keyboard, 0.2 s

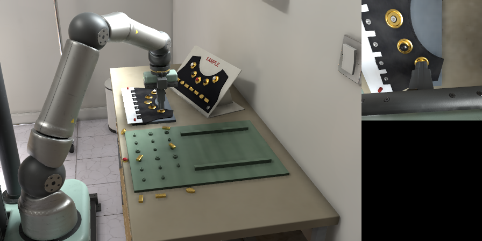R -68 630 1354, 1 100 0, 98 -1 19, 0. Camera 671, 0 45 89, 100 0 0

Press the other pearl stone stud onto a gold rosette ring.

> r8
